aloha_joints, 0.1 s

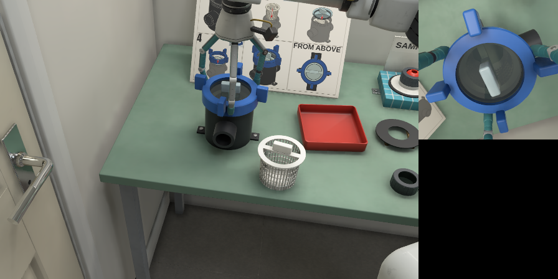R joints 107 13 -91 74 98 -94 -37, 701 -2 931, 0 0 -100, -13 99 0, 124, tips 0 -66 199, 61 36 199, -60 34 199. Torso joints 249. Camera -50 334 1518, 70 -26 -67, -34 -94 1
[1.866, 0.233, -1.588, 1.288, 1.714, -1.635, -0.647, 0.71, 0.000, -0.066, 0.199, 0.061, 0.036, 0.199, -0.060, 0.034, 0.199, 0.249]

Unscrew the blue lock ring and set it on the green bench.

[1.855, 0.231, -1.563, 1.296, 1.700, -1.652, -1.211, 0.63, 0.000, -0.016, 0.192, -0.003, -0.002, 0.186, 0.006, 0.001, 0.185, 0.248]
